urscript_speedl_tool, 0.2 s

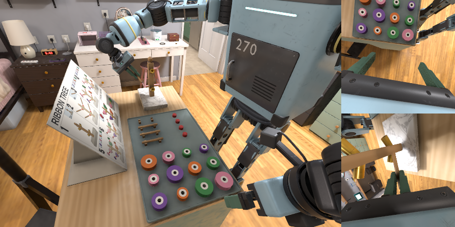R -169 395 819, 61 77 18, -73 63 -27, 9. L 190 339 159, -9 93 36, 97 0 22, 110. Base. Camera 530, 2 62 78, 100 -4 0

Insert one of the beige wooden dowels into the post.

speedl(in_tool([-0.085, -0.057, 0.035, 0.05, 0.06, 0.69]), a=5) # right
rq_move(255) # right
speedl(in_tool([0.000, 0.000, 0.000, 0.00, 0.00, 0.00]), a=5) # left
rq_move(0) # left
set_base([0.000, 0.000, 0.00])
